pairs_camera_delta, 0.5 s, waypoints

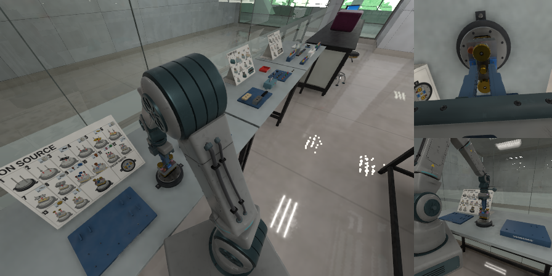R -192 97 688, 0 70 72, 78 44 -43, 17. Base. Camera 698, 0 -70 -71

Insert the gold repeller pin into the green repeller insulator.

position x=+21 y=-41 z=-65 rotation rx=+0.0 ry=+0.0 rz=+0.0 grip=+40 | base forward=+0 left=+0 turn_left=+0.0
